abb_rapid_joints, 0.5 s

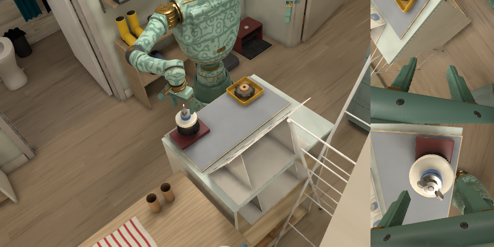R joints 95 61 -74 79 133 -129 -49, 516 -446 1095, 2 0 -100, -92 -39 -2, 80. L joints 97 76 -70 133 -107 90 -107, 396 237 1145, 33 -38 -87, -56 66 -50, 52. Torso joints 351. Base. Camera 1413 -801 2113, -61 23 -76, 52 84 -15
T_ROB_R: MoveAbsJ [94.9,60.9,-74.3,78.6,132.9,-129.4,-49.0], vmax, fine, tool0;
T_ROB_R: g_MoveTo 79.7;
T_ROB_L: MoveAbsJ [97.0,76.0,-69.6,132.9,-106.7,90.0,-107.4], vmax, fine, tool0;
T_ROB_L: g_MoveTo 51.9;
Set_torso [351.4];
Set_base [0.0,0.0,0.0];

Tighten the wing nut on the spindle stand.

T_ROB_R: MoveAbsJ [108.7,66.6,-80.8,91.7,150.2,-141.0,-31.7], vmax, fine, tool0;
Set_base [0.1,0.0,0.0];
